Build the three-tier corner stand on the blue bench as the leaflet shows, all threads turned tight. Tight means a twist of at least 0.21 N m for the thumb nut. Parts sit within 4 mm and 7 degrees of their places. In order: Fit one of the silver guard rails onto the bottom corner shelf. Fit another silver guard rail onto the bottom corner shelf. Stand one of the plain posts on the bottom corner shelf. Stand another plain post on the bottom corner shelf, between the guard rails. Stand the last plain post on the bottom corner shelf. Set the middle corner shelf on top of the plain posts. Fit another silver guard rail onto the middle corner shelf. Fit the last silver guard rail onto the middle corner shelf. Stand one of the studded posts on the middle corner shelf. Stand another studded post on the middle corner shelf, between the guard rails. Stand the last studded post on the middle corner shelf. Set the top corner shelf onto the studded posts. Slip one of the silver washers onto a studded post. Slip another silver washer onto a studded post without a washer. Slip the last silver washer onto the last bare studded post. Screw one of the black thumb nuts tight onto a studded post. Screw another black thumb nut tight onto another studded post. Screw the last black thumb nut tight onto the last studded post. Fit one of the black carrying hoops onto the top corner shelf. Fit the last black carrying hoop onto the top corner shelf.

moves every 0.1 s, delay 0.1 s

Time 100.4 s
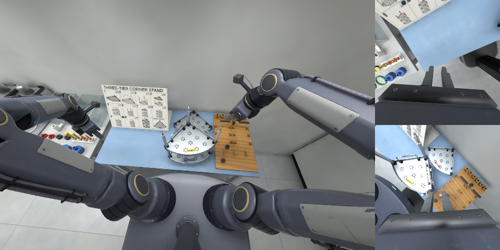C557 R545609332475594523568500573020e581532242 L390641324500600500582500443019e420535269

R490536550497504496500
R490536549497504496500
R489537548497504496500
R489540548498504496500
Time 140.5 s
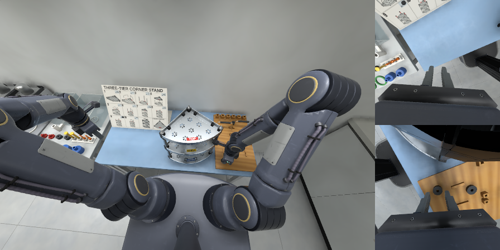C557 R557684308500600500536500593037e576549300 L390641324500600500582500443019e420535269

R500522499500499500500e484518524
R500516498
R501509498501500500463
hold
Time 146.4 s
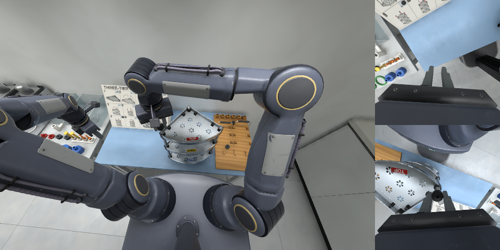C557 R475607315500600500406500466027e551544298 L390641324500600500582500443019e421535269

R501506499
R501502499
hold
hold
R501500499
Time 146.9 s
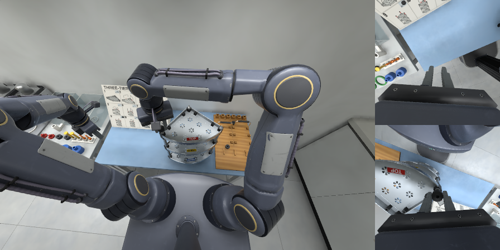C557 R475610315500600500406500466027e551544299 L390641324500600500582500443019e421535269

R501501499
R501504499
R501506499
R501507499
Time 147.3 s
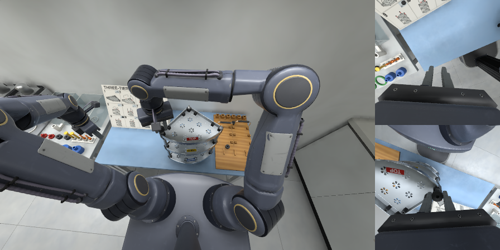C557 R475611315500600500406500465027e551544299 L390641324500600500582500443019e421535269

R501507499
hold
R501501499
hold
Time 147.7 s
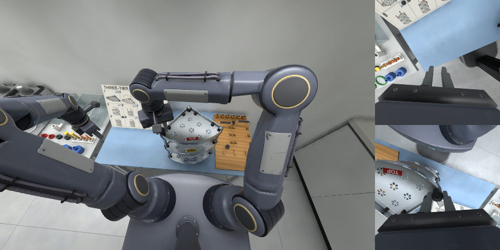C557 R475614315500600500406500466026e551545300 L390641324500600500582500443019e421535269

hold
R501500499500523500500
R501500499500546500500
R501500498500557500500
R501500498500557500500
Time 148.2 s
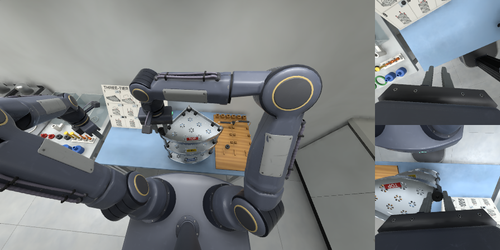C557 R475614315500600500400500507026e550543297 L390641324500600500582500443019e421535269

R501501499500558500500
R501501499500557500500
R501500499500557500500
R501501499500557500500
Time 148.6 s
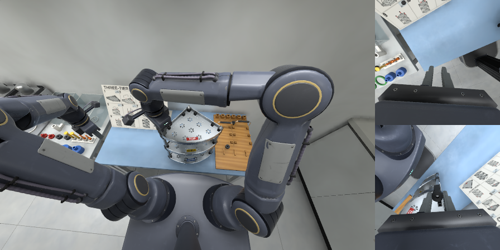C557 R475614315500600500439500579026e548539291 L390641324500600500582500443019e421535269

R501501499500557500500
R501501499500558500500
R501501499500557500500
R501501499500557500500
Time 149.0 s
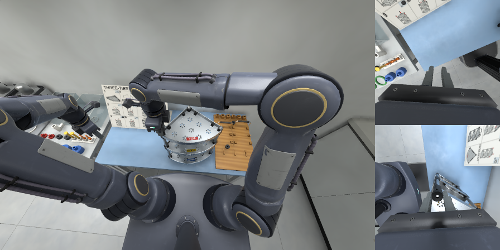C557 R475614315500600500517500599026e545537285 L390641324500600500582500443019e421535269

R501501499501556500500
R501501499501557500500
R501501499500556500500
R501501499500556500500
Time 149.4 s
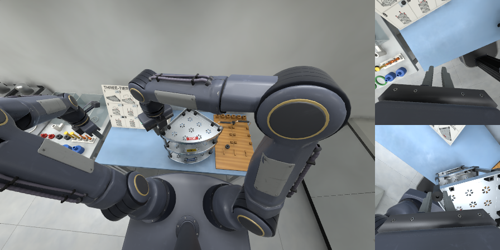C557 R475614315500600500584500554026e542534280 L390641324500600500582500443019e421535269

R501501499500558500500
R501501498500558500500
R501501499500557500500
R501501499500558500500
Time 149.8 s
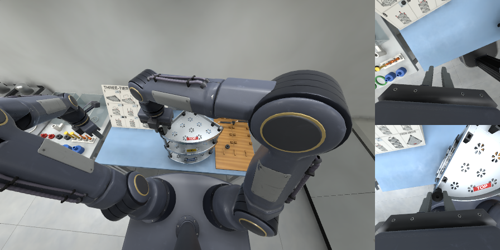C557 R475614315500600500597500474026e538533275 L390641324500600500582500443019e421535269

R501501499501557500500
R501501498501557500500
R501501498500557500500
R501501499500556500500
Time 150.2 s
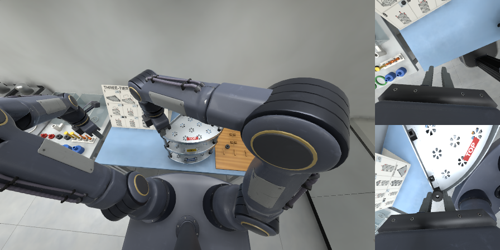C557 R475614315500600500545500411026e534533269 L391641324500600500582500443019e421535269

R501501499500556500500
R501501499500554500500
R501501499501533500500
R501501499501513500500
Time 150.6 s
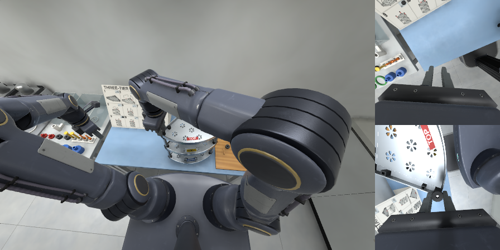C557 R475614315500600499470500405026e530533265 L391641324500600500582500443019e421535269

R501501498500502500500
hold
hold
R502501499500499500510
R502501499500499500508
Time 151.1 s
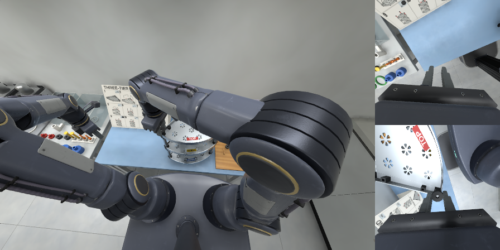C557 R475614315500600500465500406026e529533263 L391641324500600500582500443019e421535269

hold
hold
hold
hold
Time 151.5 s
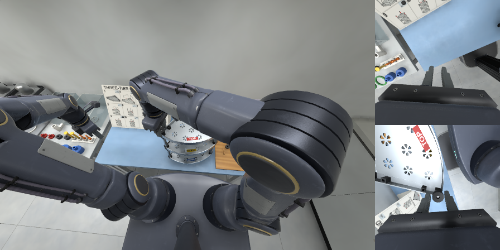C557 R475614315500600500466500406034e530533264 L391641324500600500582500443019e421535269

R501499499500496500500
R501499499500476500500
R501498498500455500500
R501498498500445500500
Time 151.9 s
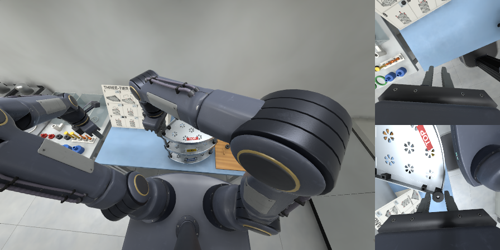C557 R475614315500600500479500402034e530533265 L391641324500600500582500443019e421535269

R501499498500442500500
R501499498500442500500
R501499498500442500500
R501498499500441500500
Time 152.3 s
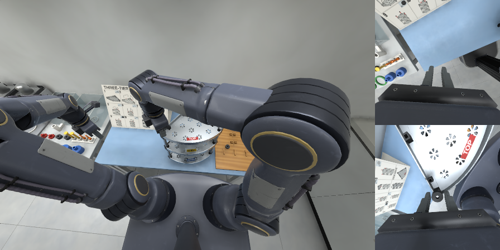C557 R475614315501600500557500418034e535533270 L391641324500600500582500443019e421535269

R501499499500443500500
R501499498500442500500
R501499498500443500500
R501499499500443500500
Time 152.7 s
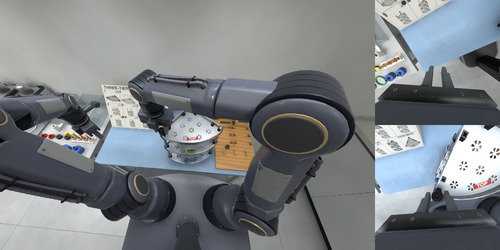C557 R475614315500600500599500490034e539533275 L391641324500600500582500443019e421535269

R501499499500443500500
R501500499500442500500
R501500499500441500500
R501500499500442500500
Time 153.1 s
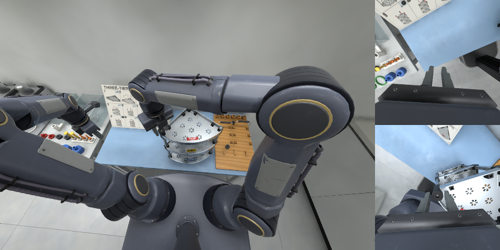C557 R475613315500600501574500567034e543534280 L390641324500600500582500443019e421535269

R501499499500442500500
R501499499500442500500
R501499499500443500500
R501500499500442500500
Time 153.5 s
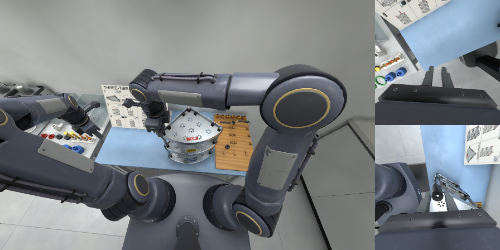C557 R475613315500600500499500600034e546537286 L390641324500600500582500443019e421535269

R501500499500443500500
R501500499500441500500
R501499499500443500500
R501499498500442500500
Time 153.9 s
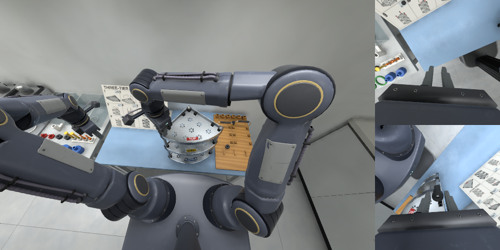C557 R475614315500600500424500565034e549540292 L390641324500600500582500443019e421535269

R501499498500441500500
R501500499501442500500
R501500499500445500500
R501499499500460500500
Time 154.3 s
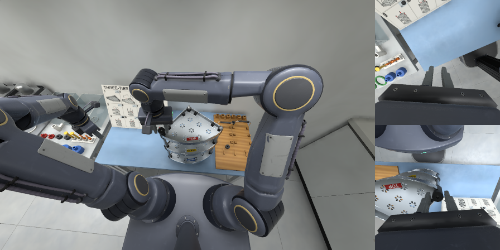C557 R475613315500600500401500486034e551544298 L390641324500600500582500443019e421535269

R501499499500477500465
R501500498500490501500
R501500499
R501499499
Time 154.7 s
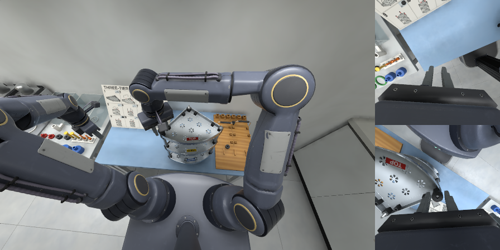C557 R475613315500600500415500448034e552546301 L390641324500600500582500443019e421535269

hold
hold
R501499499500504500500
R501499499500524500500
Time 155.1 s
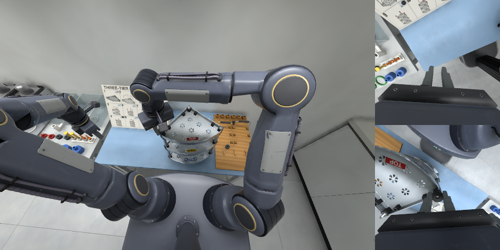C557 R475614315500600499415500448026e552546301 L390641324500600500582500443019e421535269

R501499499500546500500
R501499498500556500500
R501499499501558500500
R501499499500560500500
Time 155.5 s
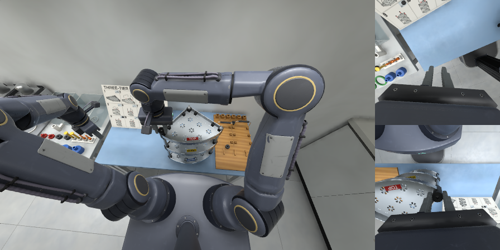C557 R475614315500600500401500510026e551543296 L390641324500600500582500443019e421535269

R501499499500559500500
R501499499500559500500
R501499499500559500500
R501499499500560500500
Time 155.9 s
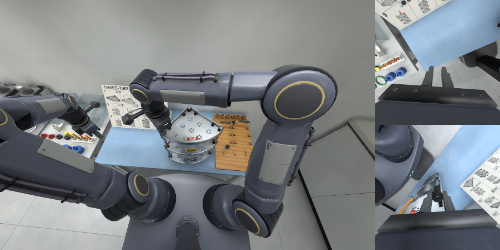C557 R475614315499600500443500582026e548539290 L390641324500600500582500443019e421535269

R501499499500560500500
R501499499500560500500
R501499499500559500500
R501499499500558500500
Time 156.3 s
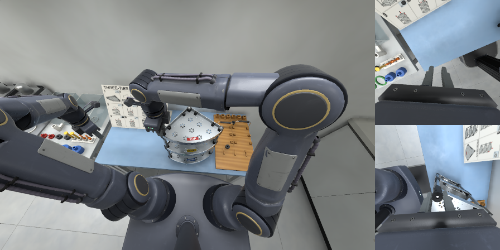C557 R475614315499600500526500597026e545536284 L390641324500600500582500443019e421535269

R502499499500559500500
R501499498500559500500
R501499498500559500500
R501499499500559500500
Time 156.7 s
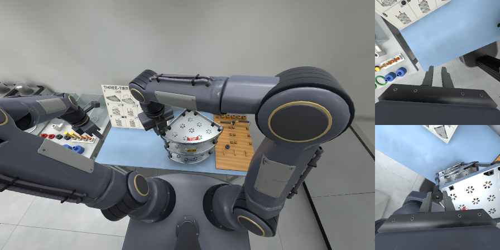C557 R475614315500600500590500543026e542534278 L390641324500600500582500443019e421535269

R501499499500559500500
R501499499500560500500
R501499498500560500500
R501499498500558500500
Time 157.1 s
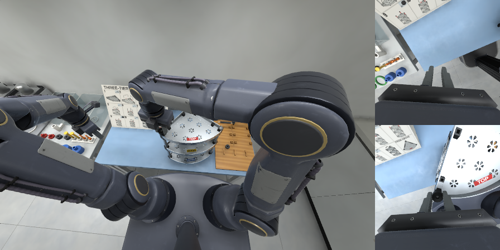C557 R475614315500600500591500460026e538533273 L391641324500600500582500443019e421535269

R501499498500559500500
R501499499500559500500
R501499499500559500500
R501499499500560500500
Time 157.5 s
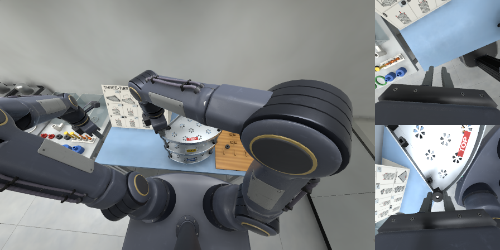C557 R475614315500600500529500404026e534532268 L391641324500600500582500443019e421535269

R501499499500556500500
R501499499500536500500
hold
hold
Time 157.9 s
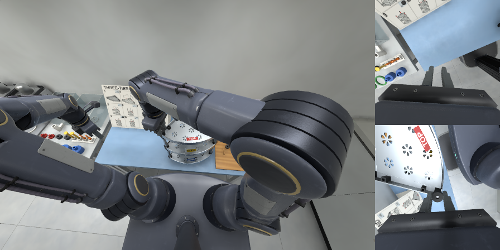C557 R475614315500600500466500406026e530533263 L391641324500600500582500443019e421535269

hold
R501499499500500500510
R501499498500500500509
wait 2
R501499499
